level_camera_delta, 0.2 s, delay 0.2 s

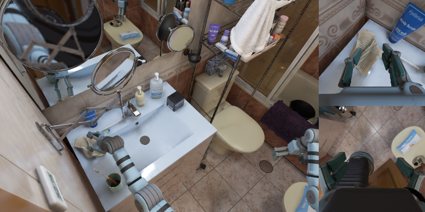R 676 948 409, 0 100 0, 99 0 -14, 120. L -297 886 458, -60 69 41, 40 -19 90, 55. Camera 1835, 2 79 61, 100 -3 0

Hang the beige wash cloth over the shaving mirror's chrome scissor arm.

L499512499500497500500
